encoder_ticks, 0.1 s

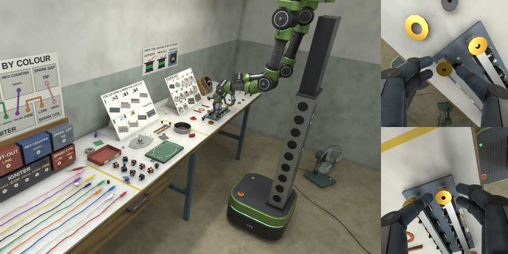R joints -21 0 76 -29 -46 -133, 478 -110 65, -3 -1 -100, -98 21 3, 36, tips 0 -27 145, 12 26 147, -12 26 147. L joints -9 -2 78 28 -46 133, 472 121 67, -2 1 -100, 74 -67 -3, 35, tips 0 27 145, 12 -26 147, -12 -26 146. Torso joints 844. Base. Camera -369 1946 914, 45 -78 -45, -84 -53 9
1811,2044,2916,1721,1520,539,36,0,-27,145,12,26,147,-12,26,147,1944,2024,2939,2370,1522,3561,35,0,27,145,12,-26,147,-12,-26,146,844,0,0,2048

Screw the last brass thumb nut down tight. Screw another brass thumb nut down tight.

1859,2023,2936,1966,1633,125,35,0,-27,145,12,26,147,-12,26,147,1898,2004,2956,2130,1636,3971,35,0,26,145,12,-26,147,-12,-25,146,844,0,0,2048
